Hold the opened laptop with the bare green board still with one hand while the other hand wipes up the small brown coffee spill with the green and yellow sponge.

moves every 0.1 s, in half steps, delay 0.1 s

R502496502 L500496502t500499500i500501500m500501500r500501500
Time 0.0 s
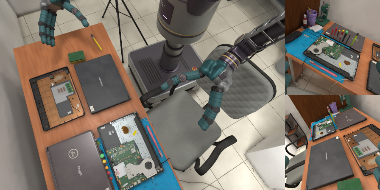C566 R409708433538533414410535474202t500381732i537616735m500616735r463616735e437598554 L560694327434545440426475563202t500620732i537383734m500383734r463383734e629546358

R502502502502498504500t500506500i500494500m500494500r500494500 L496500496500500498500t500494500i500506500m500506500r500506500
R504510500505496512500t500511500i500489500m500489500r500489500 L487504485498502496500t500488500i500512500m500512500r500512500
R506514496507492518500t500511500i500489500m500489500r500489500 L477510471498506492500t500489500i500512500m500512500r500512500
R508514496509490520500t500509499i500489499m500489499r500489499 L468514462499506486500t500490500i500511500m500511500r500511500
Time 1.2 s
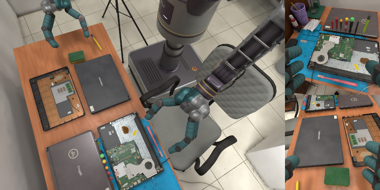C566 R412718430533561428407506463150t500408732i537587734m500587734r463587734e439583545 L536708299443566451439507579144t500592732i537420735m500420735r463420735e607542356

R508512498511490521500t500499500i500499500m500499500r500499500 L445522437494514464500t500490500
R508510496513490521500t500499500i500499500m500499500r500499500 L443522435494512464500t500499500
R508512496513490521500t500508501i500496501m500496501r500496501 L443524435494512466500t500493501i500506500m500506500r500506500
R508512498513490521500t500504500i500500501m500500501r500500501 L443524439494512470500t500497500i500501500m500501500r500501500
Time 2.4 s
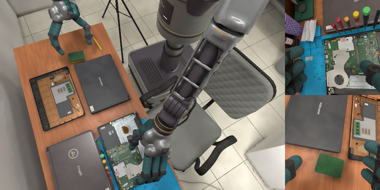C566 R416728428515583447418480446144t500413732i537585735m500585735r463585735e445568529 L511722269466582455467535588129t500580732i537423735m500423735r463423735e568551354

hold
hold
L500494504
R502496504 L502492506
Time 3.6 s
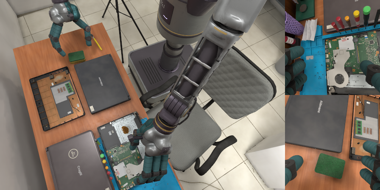C566 R415732427515584447418481446134t500417732i537580735m500580735r463580735e444570528 L511722270466582454466535587129t500580732i537423735m500423735r463423735e567551355

R496552496i500495500m500495500r500495500
R498554498t500505500i500495500m500495500r500495500
R500548500t500499500i500499500m500499500r500499500
R500538502t500499500i500496500m500496500r500496500
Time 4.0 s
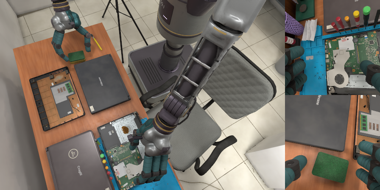C566 R414745426516583447418481445118t500425732i537571735m500571735r463571735e441581526 L511722270467582454466535587129t500580732i537423735m500423735r463423735e567551355

R500528502t500499500i500498500m500498500r500498500
R500520502t500504500
R500508502
Rt500505500i500497500m500497500r500497500
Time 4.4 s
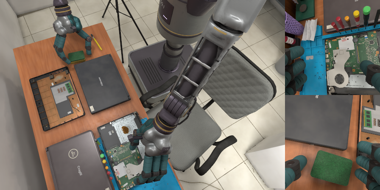C566 R414751426515583447418481446115t500425732i537569735m500569735r463569735e439588525 L511722270467582454466535587129t500580732i537423735m500423735r463423735e567551355

Rt500511500i500493500m500493500r500493500
Rt500501500i500499500m500499500r500499500
Rt500501500i500498500m500498500r500498500
R502498502t500504500i500494500m500494500r500494500
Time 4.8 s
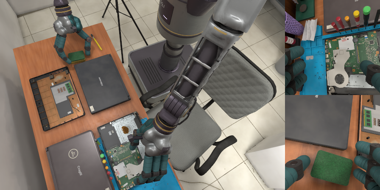C566 R414751426515583447418480446105t500432732i537565735m500565735r463565735e439588526 L511722270466582454466535587129t500580732i537423735m500423735r463423735e568551355

R502500502t500511500i500488500m500488500r500488500
R502502502t500512500i500489500m500489500r500489500
R500502502t500510500i500495500m500495500r500495500
Rt500505500i500497500m500497500r500497500
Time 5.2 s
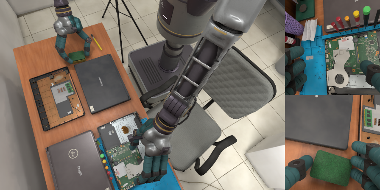C566 R414752426515583447418480446086t500440732i537555735m500555735r463555735e439588526 L511722270466582454466535587129t500580732i537423735m500423735r463423735e567551355

hold
R502498502t500506498i500495499m500495499r500495499
Rt500510498i500494499m500494499r500493499
Rt500508498
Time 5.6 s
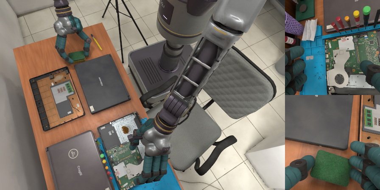C566 R414752426515583447418480446078t500444732i537551734m500551734r463553734e439589526 L511722270466582454466535587129t500580732i537423735m500423735r463423735e567551355

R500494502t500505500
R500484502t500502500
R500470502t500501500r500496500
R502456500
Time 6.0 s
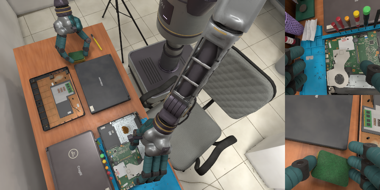C566 R414750426515583447418480446071t500448731i537548734m500548734r463551734e439588526 L511722270466582454466535587129t500580732i537423735m500423735r463423735e567551355

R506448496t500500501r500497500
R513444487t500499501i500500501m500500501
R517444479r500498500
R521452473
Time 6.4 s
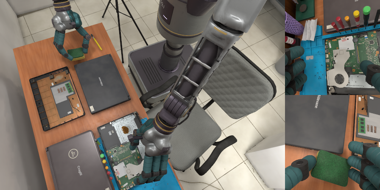C566 R416740424514583447418480446073t500446732i537548734m500548734r463550734e441579526 L512722270466582454466535587129t500580732i537423735m500423735r463423735e568551355

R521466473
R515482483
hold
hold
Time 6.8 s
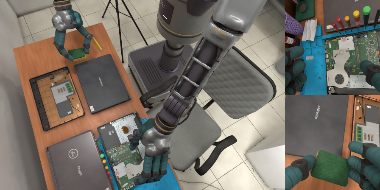C566 R419734419514584447418480446074t500446732i537548735m500548735r463551735e444573522 L511722270466582454466535587129t500580732i537423735m500423735r463423735e567551355

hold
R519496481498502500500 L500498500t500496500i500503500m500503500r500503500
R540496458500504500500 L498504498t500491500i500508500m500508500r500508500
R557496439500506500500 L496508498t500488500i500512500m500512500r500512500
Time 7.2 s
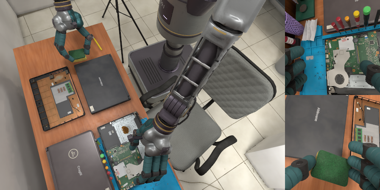C566 R422734416515583446418480447074t500446732i537548735m500548735r463551735e444573522 L511722269467582454466535587127t500579732i537424735m500424735r463424735e567551355

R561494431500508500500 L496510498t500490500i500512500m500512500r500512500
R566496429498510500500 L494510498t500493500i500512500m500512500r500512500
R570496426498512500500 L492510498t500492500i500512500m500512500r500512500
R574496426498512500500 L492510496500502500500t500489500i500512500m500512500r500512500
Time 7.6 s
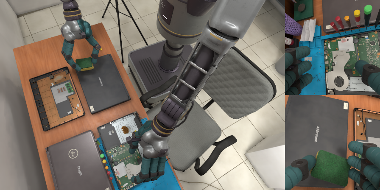C566 R434734400511583445414480453074t500446732i537548735m500548735r463551735e446572512 L510726268466582454466535587101t500568732i537439735m500439735r463439735e566554353

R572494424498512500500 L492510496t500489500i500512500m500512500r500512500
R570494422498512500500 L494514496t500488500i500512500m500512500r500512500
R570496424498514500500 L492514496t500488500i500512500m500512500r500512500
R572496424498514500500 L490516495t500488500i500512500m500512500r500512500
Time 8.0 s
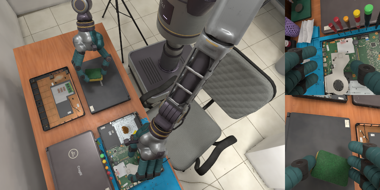C566 R449734383506583444410480461074t500446732i537548735m500548735r463551735e450573500 L508729267466583455467534588074t500555732i537453735m500453735r463453735e565558352

R572496424496514502500 L490516495t500487500i500512500m500512500r500512500
R570496422496512502500e525526437 L492518494498502500500t500487500i500512500m500512500r500512500
R570494422498512500500e531524434 L492518496t500487500i500513500m500513500r500513500
R570494424498512500500e536522430 L492520496t500487500i500513500m500513500r500513500
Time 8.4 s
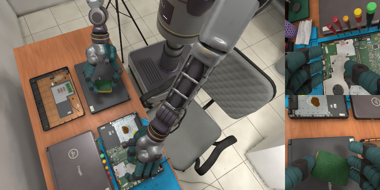C566 R464734366499582443406479471074t500446732i537548735m500548735r463551735e456575487 L506734265466583455468535588044t500541732i537468735m500468735r463468735e563562350

R570496424496512500500 L490520497t500487500i500506500m500506500r500506500
R568494424496512500500 L492516496t500496500i500501500m500501500r500501500
R566496429498510500500 L492518500500502500500t500494498i500504499m500504499r500504499
R561494435498508502500 L496516498t500497500i500502500m500502500r500502500
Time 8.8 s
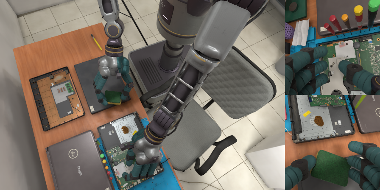C566 R478734348495582442404480481074t500446732i537548735m500548735r463551735e465579472 L503739264466583455468535588025t500529732i537476735m500476735r463476735e562568348

R553494443496506502500 L498514498t500496499i500502499m500502499r500502499
R542494456496506500500 L496512500t500491498i500504499m500504499r500504499
R530494468 L496512502498500500500t500499500i500501500m500501500r500501500
R515494485 L498512502t500496499i500502500m500502500r500502500e490526495
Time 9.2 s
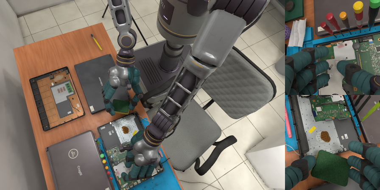C566 R488734336491581442403479486074t500446732i537548735m500548735r463551735e475580460 L502743263465583456469535589015t500523731i537480734m500480734r463480734e561572347

R506496496 L500512502t500501501i500498501m500498501r500498501e490526495
L500510502t500501501e494524494
L500508502e496522494
L500506502e498520494
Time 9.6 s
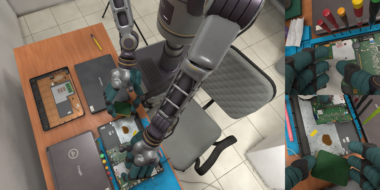C566 R489734335491581442403479486074t500446732i537548735m500548735r463551735e477581458 L502747263465582455469535588016t500523732i537479735m500479735r463479735e559575346

L500504502e498520494
L500504502500502500500e498518496
L502504504e498518496
L502502504e500514496
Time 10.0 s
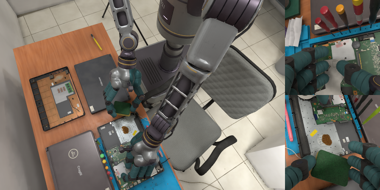C566 R489734335491581442403479485074t500446732i537548735m500548735r463551735e476581458 L502749263465582456470535589016t500524732i537479735m500479735r463479735e559577346

Le500512496
L502502504
hold
hold
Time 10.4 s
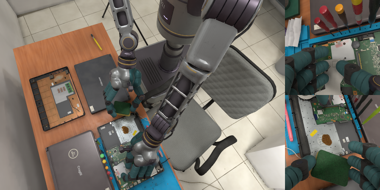C566 R489734335492581442403479485074t500446732i537548735m500548735r463551735e476581458 L502749263465582455470535589016t500523731i537479735m500479735r463479735e559577346

Lt500502501
hold
hold
R500496504
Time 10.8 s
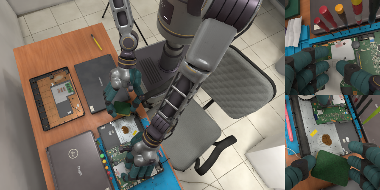C566 R489734335492581442403479485074t500446732i537548735m500548735r463551735e476581458 L502749263465582455470535589016t500523731i537479735m500479735r463479735e559577346

Lr500501499
Lt500503501
hold
hold
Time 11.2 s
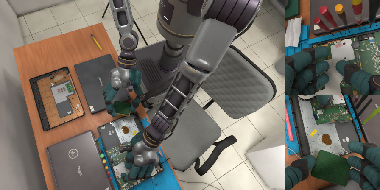C566 R489734335492581442403479485074t500446732i537548735m500548735r463551735e476581459 L502749263465582456470535589015t500523731i537479735m500479735r463479734e559577346

R505500486 L502500502
R512506467e538514462 Lt500504502
R520512451e555516449 Lr500500501
R521514441e565522443
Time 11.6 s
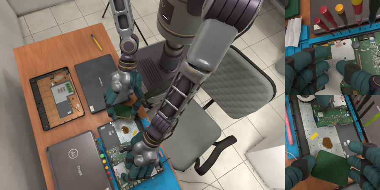C566 R490735330492581442403480485074t500446732i537548735m500548735r463551735e479582455 L502749263465582456470535589016t500523731i537479735m500479735r463479734e559577346

R523522437500502502500e575534436
R523528437e577540440
R520536451e562548453
R510538467498500504500e536556468
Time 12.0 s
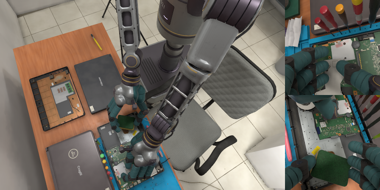C566 R495741316492581442403481485074t500446732i537548735m500548735r463551735e494587443 L502749263465582456470535589016t500523732i537479735m500479735r463479735e559577346

R503536488 L500502504t500504502
R496530496
R478516493
R463508486
